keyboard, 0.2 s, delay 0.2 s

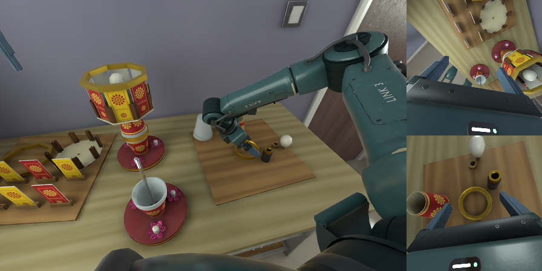R 155 424 446, 61 76 22, 33 0 -94, 110. L -391 112 284, 0 100 0, 59 0 81, 110. Base. Head -24 41. Camera 485, 0 66 75, 100 0 0

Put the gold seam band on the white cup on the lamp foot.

-
